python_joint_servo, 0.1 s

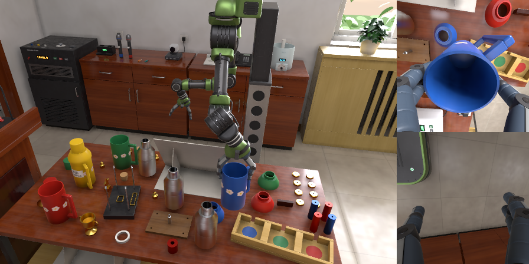R joints -8 -6 94 0 -115 0, 392 -174 749, 21 3 -98, 97 14 22, 126, tips 0 -75 146, 12 74 147, -12 74 147. L joints 96 32 90 -44 -111 -115, -45 764 1039, -1 0 -100, -100 -1 1, 87, tips 0 52 145, 12 -52 147, -12 -52 147. Torso joints 668. Base. Camera -55 1630 1746, 15 -84 -52, -98 -18 1
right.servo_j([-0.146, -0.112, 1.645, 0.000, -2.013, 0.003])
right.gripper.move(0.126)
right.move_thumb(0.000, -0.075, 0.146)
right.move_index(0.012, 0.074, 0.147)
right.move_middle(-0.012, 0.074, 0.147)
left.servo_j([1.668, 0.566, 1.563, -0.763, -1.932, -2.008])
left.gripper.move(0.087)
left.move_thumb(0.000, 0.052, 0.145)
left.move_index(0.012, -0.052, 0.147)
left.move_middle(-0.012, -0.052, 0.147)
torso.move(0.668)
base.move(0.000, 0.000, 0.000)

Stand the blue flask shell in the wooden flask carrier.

left.servo_j([1.723, 0.599, 1.407, -0.771, -1.931, -1.810])
left.gripper.move(0.072)
left.move_thumb(0.000, 0.016, 0.140)
left.move_index(0.012, -0.020, 0.144)
left.move_middle(-0.012, -0.021, 0.144)
